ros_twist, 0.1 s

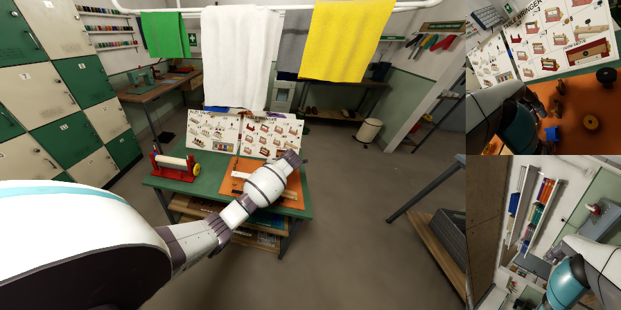R 396 -562 411, 91 39 15, 39 -92 3, 119, tips 21 -14 152, 30 130 154, 6 130 155. L 789 259 71, 0 1 -100, -52 -85 0, 47, tips 21 -24 153, 30 -92 155, 6 -91 154. Base. Head 37 39. Camera 133 52 750, 62 47 -63, 61 -79 0

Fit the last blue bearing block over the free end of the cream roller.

right_twist: {linear: {x: 0.000, y: 0.000, z: 0.000}, angular: {x: 0.00, y: 0.00, z: 0.00}}
right_gripper: {position: 0.119}
right_thumb: {thumb_x: 0.000, thumb_y: 0.000, thumb_z: 0.000}
right_index: {index_x: 0.000, index_y: 0.000, index_z: 0.000}
right_middle: {middle_x: 0.000, middle_y: 0.000, middle_z: 0.000}
left_twist: {linear: {x: 0.005, y: 0.001, z: -0.090}, angular: {x: 0.00, y: 0.00, z: 0.00}}
left_gripper: {position: 0.045}
left_thumb: {thumb_x: 0.001, thumb_y: -0.019, thumb_z: 0.000}
left_index: {index_x: 0.000, index_y: 0.030, index_z: 0.000}
left_middle: {middle_x: 0.000, middle_y: 0.010, middle_z: 0.000}
cmd_vel: {linear: {x: 0.000, y: 0.000}, angular: {z: 0.00}}
head: {pan: 0.00, tilt: 0.00}
